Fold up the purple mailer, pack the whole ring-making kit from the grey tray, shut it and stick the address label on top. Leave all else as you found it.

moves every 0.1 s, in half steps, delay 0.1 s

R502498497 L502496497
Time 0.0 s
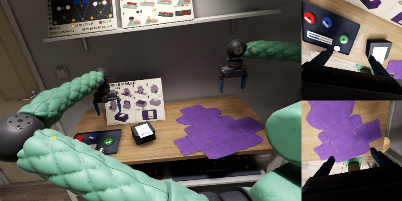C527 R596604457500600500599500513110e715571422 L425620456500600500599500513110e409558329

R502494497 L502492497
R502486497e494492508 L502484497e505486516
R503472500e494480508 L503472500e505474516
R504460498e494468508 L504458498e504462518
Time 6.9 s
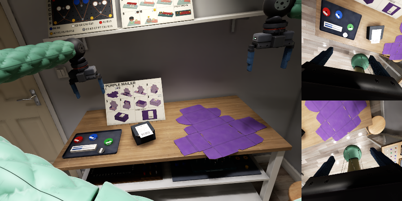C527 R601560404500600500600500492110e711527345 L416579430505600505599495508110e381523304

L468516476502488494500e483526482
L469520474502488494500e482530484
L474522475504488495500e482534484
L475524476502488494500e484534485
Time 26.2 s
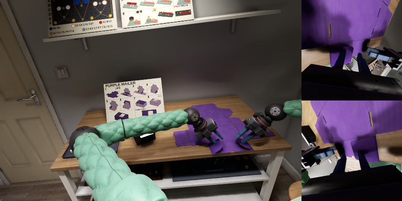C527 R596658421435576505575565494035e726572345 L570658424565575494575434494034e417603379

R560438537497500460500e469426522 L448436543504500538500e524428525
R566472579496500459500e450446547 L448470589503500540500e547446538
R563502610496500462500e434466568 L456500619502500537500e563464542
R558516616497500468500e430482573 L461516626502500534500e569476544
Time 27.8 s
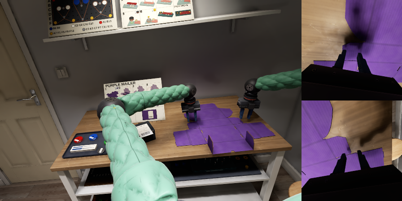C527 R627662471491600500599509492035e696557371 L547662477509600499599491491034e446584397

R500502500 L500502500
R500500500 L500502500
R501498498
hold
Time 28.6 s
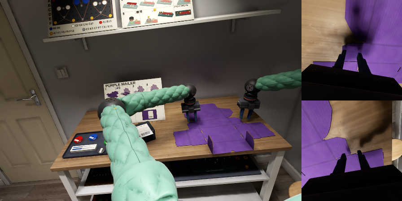C527 R628663471491600500599509492035e695558372 L547663478509600499599491492034e445585397

R476526522500484500500 L474524481500484500500
R476522522501486498500 L479522482500486500500
R486518512501492498500 L488520486500492500500
R493514502 L498514493
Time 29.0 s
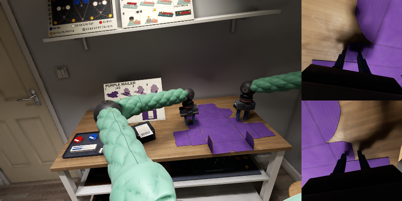C527 R623669476492600499600508502035e690563376 L543668474509600500600491502034e441588395

R494506498502500501500 L508506496
R490504497 L514504498
R484504498e478518516 L517504498
R484504498e477518518 L516504499
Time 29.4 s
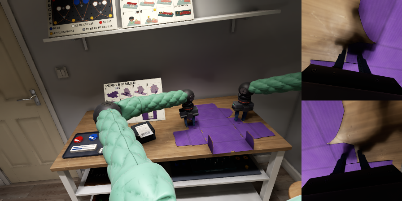C527 R622669476492600500600508502036e690564377 L543669474508600500600492502035e442588396

Re478516516 L511504498
R490502497 L507502498
R490498497 L507498498
R490492497 L508492499
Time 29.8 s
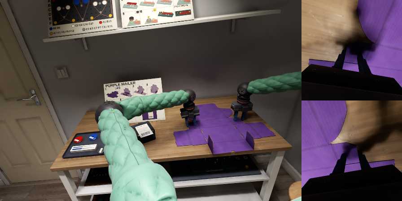C527 R621669476493600500600507502037e688563377 L544669474507600500600493503035e443588396

R488486499 L510486497e514500505
R488478496 L511478496501500496500
R485472494500498507500 L512470494500500493500
R482468494500498513500 L515468494501500488500
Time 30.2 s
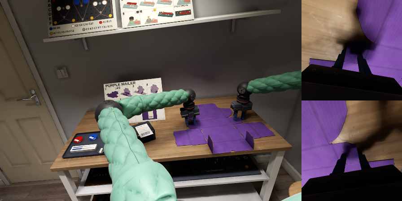C527 R621668476493600500600507502037e688561377 L544668474508600500600492503036e443586396

R481468496500500517500 L520466497502502484500
R478468496500500520500 L524466498501502478500
R472470497500500523500 L527468498500500477500
R468470496499500524500 L531470498500500477500
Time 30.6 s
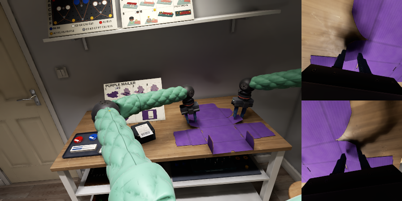C527 R619660476483599500599517503037e693562374 L547660474518598501598482503036e439586394

R465474496499500524500 L536474499500500477500
R461478496499500524500e496530509 L538478499501500476500
R458484496499500524500 L540484497501500476500e504526501
R454486495498500526500 L544488498500500473500e509534502
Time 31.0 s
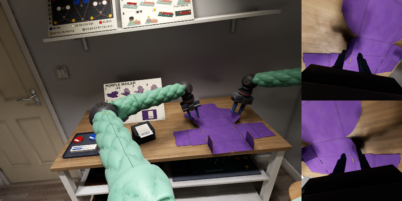C527 R614655476471596500596529502036e695564373 L552654474529596501596471503035e438588394

R454494495498500526500 L547494498499502474500e513540502
R452502497499500524500 L547500498501502476500e516540505
R455510496500500523500 L546508499500500477500e518540506
R455516496499500522500 L544516498500500477500e519550504
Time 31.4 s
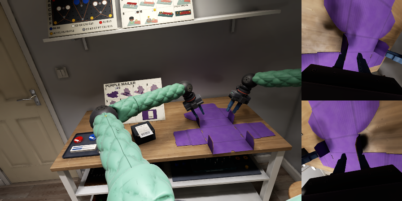C527 R604651476454589499589546502034e696570373 L561651474547589502588453502034e438593394

R458528496499500522500 L541526498500500477500e518554503
R462530497499500524500 L536532499501500476500e516562499
R472526494502500524500 L528526496502500477500
R482522494502500521500 L519524494503500480500
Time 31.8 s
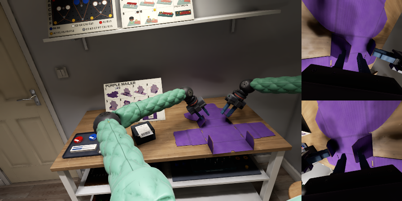C527 R596657476440580498580560502035e697580373 L569657475560580501580440502034e439603393

R488528493501500516500 L512526494502500484500
R492526497499500512500 L505526496500500487500
R497520498500500507500 L501520498
R498512499 L500512500
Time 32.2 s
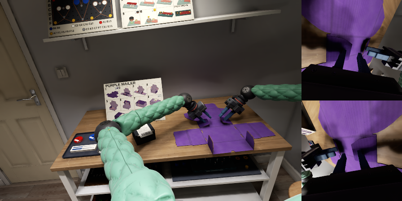C527 R594663475432574498574568502035e698589372 L572662474568573501573432501034e438611391

L501502498
hold
hold
hold
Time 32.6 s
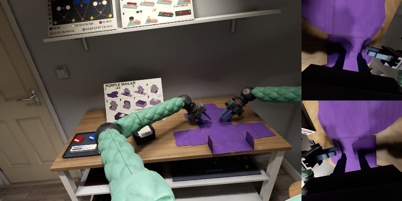C527 R594663475432573498573568502035e698589372 L572663475568573502573432501034e438611391

hold
R500496497 L500496497
R508470499499500494500 L491468498501500506500
R521438498500500487500e494458508 L480436497500500513500e504458511
R535412496501500478500e492426507 L464412495499500522500e502430514
R549408492501500468500e490412503 L447410490500500530500e500416513
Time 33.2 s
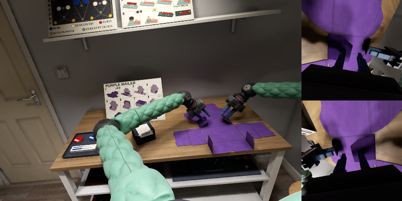C527 R598654475438578498578562502035e700579372 L568653475562578501578438502034e436602392

R572428474500500463500e502416491 L426428472500500537500e486418502
R594454455502500461500e519426474 L407456450498500539500e470432487
R604480441501500466500e530446467 L398480439498500536500e456454475
R609492434501500466500 L394492431499500534500e449462472
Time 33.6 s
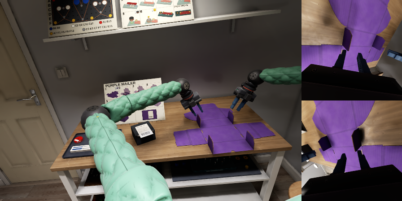C527 R613643469457590499590543502035e703565367 L553643468543590501590457502034e430588390

R607508430499500464500 L395508426499500534500e453472470
R606520429499500464500 L396522425498500536500e457476470
R592536437499498462500 L408536433497500538500
R581548446499498462500 L420548443497500538500
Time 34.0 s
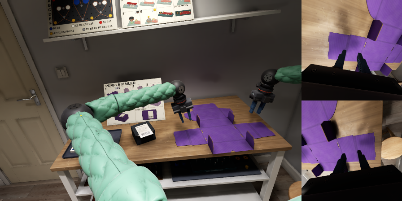C527 R635646455481598500598519502035e713554355 L531646453520598501598480503034e417580381

R546532469498500476500 L452534467499500524500
R518512486 L482514487
R502498497500500497500
R500498497
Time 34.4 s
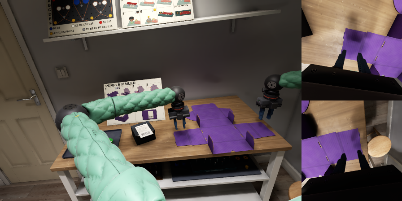C527 R644652450495600499600505502035e716552352 L523652447506600501600494503034e414579379

hold
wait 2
R500496497 L500496497
R498494496
L501496496
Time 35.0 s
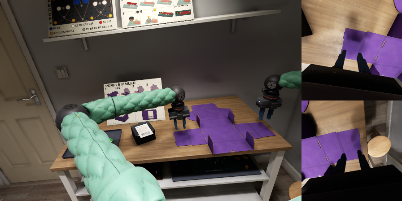C527 R644652450495600500600505503035e715552352 L523652447506600501600494503034e414579379

hold
L500496497
hold
R501508498500500500540 L498508499499500502540
R501528498500500500540 L500530497499500502540
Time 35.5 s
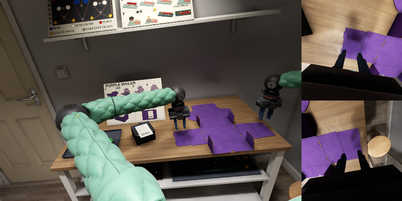C527 R643651450495600500600505503035e716552352 L523651447506600501600494503034e414579379

R501546498500500500540 L501546498500500500540
R500552497500500500540e493552522 L501550498501500498540e514524511
R500550497500500500520e500560517 L501550498500500500525
R501550496e492550521 L500548497
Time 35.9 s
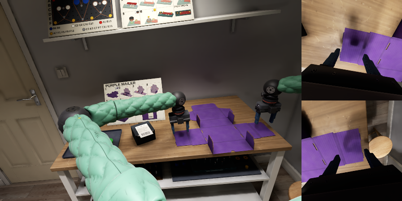C527 R644661450495600499600505503077e716560354 L524661447505600500600495503085e415583380

R500542497 L500542497
R497528498 L500530497
R494512498 L503512500
R490504497 L508504499
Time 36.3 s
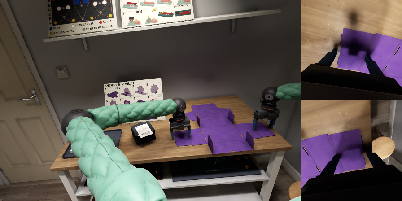C527 R644669450495600499600505503085e716563356 L524669447505600500600495503085e416586381

R487500498 L513502500
R486500499 L516502499
R488500499 L514500498
R491498498
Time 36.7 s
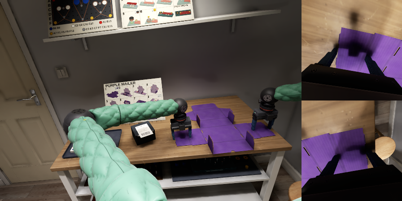C527 R642669450496600499600504502086e714563357 L526669447504600500600496503086e418586382

R494496498501498498500 L508496499500502500500
R494492498502498491500 L508492499501502508500
R491488498502500484500 L507490498501502516500
R490486497500500480500 L508488496500500520500
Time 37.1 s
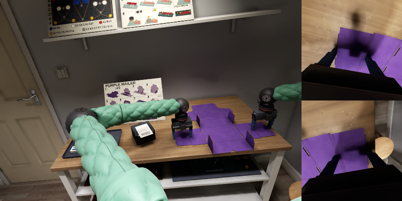C527 R642669450502600500600498503086e712561359 L526669447498600500600502503086e421584384

R488482496499500484500e475510526 L511482496499500514500
R485472496501498496500e493522512 L512472497500500503500
R482462497500498513500 L518462496501500488500
R477452498500500527500 L522452497502502474500
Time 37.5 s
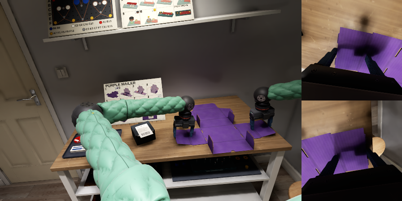C527 R641665450511599500599489503087e712561359 L527665447490599500599510503087e424581386

R472452497499500534500e511520496 L528450496501502466500e473512482
R465452496500500540500e524528481 L532452497500500460500e472516481
R461456496500500540500 L537456498500500460500e475520484
R461464496500500537500 L540466497499500462500
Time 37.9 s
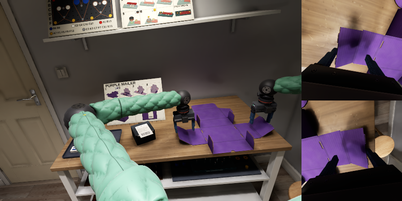C527 R637656450492600500600508503087e716562354 L530656447508600501600492503087e418581382

R460472497499500534500 L541472498499500464500
R460482497499500532500 L540482497501500468500
R477490498499500522500 L522490497501500478500
R508494499498500506500e500510503 L492494497500500493500
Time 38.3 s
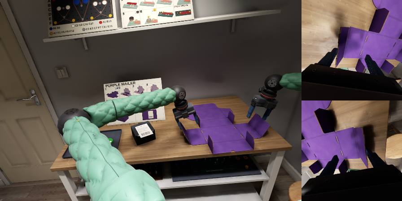C527 R630648449469595500595531503085e721567351 L538648447531595502595469502085e414585379

R531488498500500493500e499492502 L468488496500500507500
R540470497500500483500e492472504 L458470496498500519500
R529456494501500478500 L468456493499500522500
R511448496501500478500 L489450494500500520500
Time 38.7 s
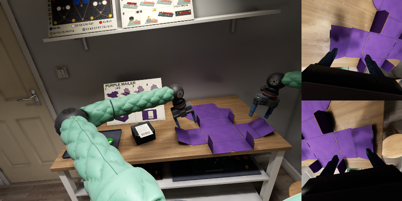C527 R636645450477597499597523502085e721562349 L532645447523597501597477503085e413580378

R489458494504490485500 L514462481513498520500
R471478488506472495500 L541484456536496515500
R460494480509458502500e488508516 L558500433553496512500
R458496479512454504500e489508514 L560500427557496510500
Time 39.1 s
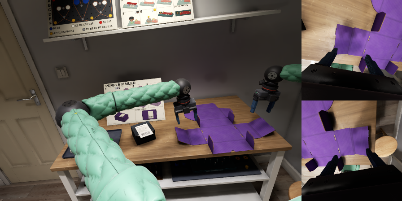C527 R634639449485599500598515512085e719558350 L535639443512599512599488502085e415575379

R458494479514452505500 L560500423560496510500
R458494479511452506500 L560498423560496510500e556496539
R457496478511452506500 L562500424560498510500
R457496480511454506500 L562504427558498509500
